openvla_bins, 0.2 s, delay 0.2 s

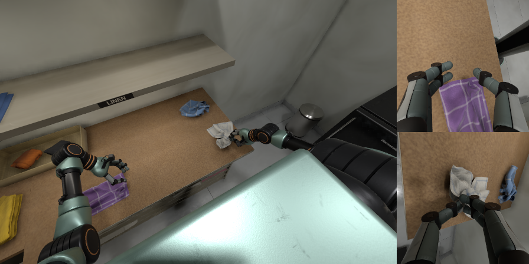R 193 37 833, -41 13 90, -54 -83 -12, 0, tips 0 -7 145, 12 1 145, -12 4 146. L -351 201 706, 51 50 70, 25 69 -68, 38, tips 0 28 145, 12 -27 146, -12 -27 147. Base. Head -28 55. Camera 1586, 0 -57 -82

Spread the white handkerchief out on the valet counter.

129 128 128 130 123 123 0 128 128 128 128 128 128 128 128 128 126 128 128 136 138 152 76 128 128 128 128 128 128 128 128 128 128 128 128 128 128
